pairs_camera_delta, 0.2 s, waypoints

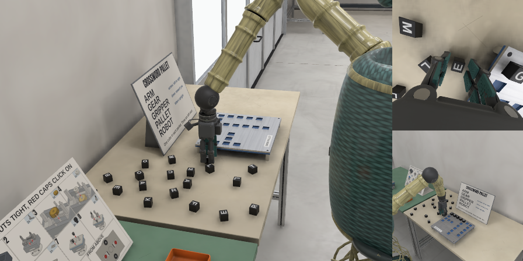R 48 92 1647, 4 90 43, 23 -43 87, 42. Base. Camera 833, -4 -90 -43

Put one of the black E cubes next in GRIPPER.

position x=+0 y=+2 z=+2 rotation rx=+0.0 ry=+0.0 rz=+0.0 | base forward=+0 left=+0 turn_left=+0.0
